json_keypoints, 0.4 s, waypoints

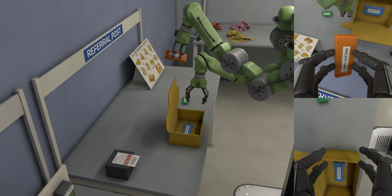R 505 -163 932, 11 1 -99, -99 -4 -11, 72, tips 18 -44 146, 18 44 147, -18 44 147, -18 -44 146. L 611 -113 1235, 33 -19 -92, -7 97 -22, 35, tips 18 27 145, 18 -24 145, -18 -25 145, -18 28 147. Base. Camera 373 1283 1763, 25 -83 -49, -96 -26 -6
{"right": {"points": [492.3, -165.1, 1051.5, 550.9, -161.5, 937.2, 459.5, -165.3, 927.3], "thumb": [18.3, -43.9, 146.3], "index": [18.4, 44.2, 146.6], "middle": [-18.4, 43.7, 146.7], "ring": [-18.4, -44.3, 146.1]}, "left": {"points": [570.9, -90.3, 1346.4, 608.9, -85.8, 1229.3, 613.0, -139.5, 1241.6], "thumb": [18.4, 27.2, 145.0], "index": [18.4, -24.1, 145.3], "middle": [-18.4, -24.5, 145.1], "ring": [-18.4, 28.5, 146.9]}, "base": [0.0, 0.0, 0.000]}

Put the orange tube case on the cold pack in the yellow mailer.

{"right": {"points": [552.8, -314.1, 1037.9, 605.9, -311.7, 920.9, 514.4, -320.9, 915.4], "thumb": [18.3, -43.8, 146.3], "index": [18.4, 44.5, 146.6], "middle": [-18.4, 44.1, 146.7], "ring": [-18.4, -44.7, 146.1]}, "left": {"points": [478.4, -41.5, 1242.3, 521.2, -32.5, 1128.7, 523.5, -72.5, 1133.6], "thumb": [18.5, 18.7, 143.0], "index": [18.4, -9.9, 140.5], "middle": [-18.4, -10.3, 140.8], "ring": [-18.4, 8.6, 140.2]}}
